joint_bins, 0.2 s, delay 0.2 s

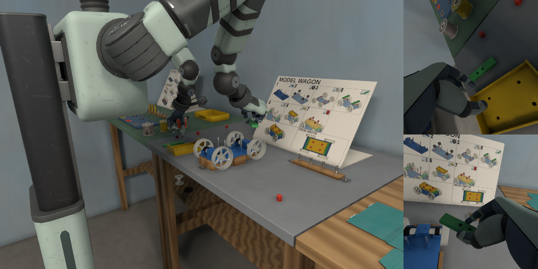R joints 127 17 36 134 41 47 54, 469 -99 163, 28 50 -82, 87 -50 0, 8, tips 13 25 104, 13 54 105, 6 37 55, -9 35 49. L joints 113 17 40 117 69 -12 96, 367 225 65, -7 -19 -98, 17 -97 17, 19, tips 13 -17 104, 13 -61 105, 5 -37 62, -8 -34 56. Torso joints 759. Base. Camera -120 -728 374, 51 81 -28, 84 -54 -4

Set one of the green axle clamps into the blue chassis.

115 133 131 133 100 137 82 0 128 128 128 128 128 128 128 128 128 128 128 128 120 122 115 129 129 150 124 61 128 128 128 128 128 128 128 128 128 128 128 128 128 128 128 128
